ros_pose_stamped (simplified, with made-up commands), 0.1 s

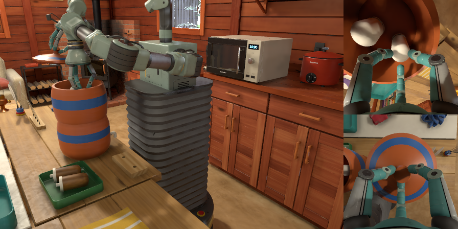R 476 -295 428, 54 2 -84, -39 -88 -27, 28, tips 0 -21 145, 21 13 146, -17 11 145. L 474 41 310, 0 8 -100, -90 44 4, 36, tips 0 26 147, 23 -13 146, -22 -13 147. Base. Camera 794 1104 579, -55 -76 -35, -81 59 0
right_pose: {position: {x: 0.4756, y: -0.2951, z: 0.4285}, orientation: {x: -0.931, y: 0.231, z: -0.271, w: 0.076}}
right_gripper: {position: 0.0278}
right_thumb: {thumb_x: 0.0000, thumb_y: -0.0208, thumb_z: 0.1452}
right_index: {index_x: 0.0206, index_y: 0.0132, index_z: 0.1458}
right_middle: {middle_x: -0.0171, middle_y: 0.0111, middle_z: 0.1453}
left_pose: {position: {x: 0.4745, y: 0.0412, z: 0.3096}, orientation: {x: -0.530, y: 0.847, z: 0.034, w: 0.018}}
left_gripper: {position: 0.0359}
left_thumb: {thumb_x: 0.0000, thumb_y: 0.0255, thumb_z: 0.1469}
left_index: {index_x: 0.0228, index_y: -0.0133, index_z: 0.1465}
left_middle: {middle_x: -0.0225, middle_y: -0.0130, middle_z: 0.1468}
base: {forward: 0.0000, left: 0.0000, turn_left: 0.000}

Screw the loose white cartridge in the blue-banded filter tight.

right_pose: {position: {x: 0.4751, y: -0.2949, z: 0.4300}, orientation: {x: -0.931, y: 0.231, z: -0.272, w: 0.077}}
right_gripper: {position: 0.0129}
right_thumb: {thumb_x: 0.0010, thumb_y: 0.0026, thumb_z: 0.1330}
right_index: {index_x: -0.0214, index_y: -0.0077, index_z: 0.1117}
right_middle: {middle_x: 0.0221, middle_y: -0.0087, middle_z: 0.1103}
left_pose: {position: {x: 0.4744, y: 0.0417, z: 0.2929}, orientation: {x: -0.520, y: 0.853, z: 0.035, w: 0.019}}
left_gripper: {position: 0.0286}
left_thumb: {thumb_x: 0.0000, thumb_y: 0.0226, thumb_z: 0.1468}
left_index: {index_x: 0.0204, index_y: -0.0115, index_z: 0.1464}
left_middle: {middle_x: -0.0186, middle_y: -0.0110, middle_z: 0.1462}
base: {forward: 0.0000, left: -0.0001, turn_left: 0.000}
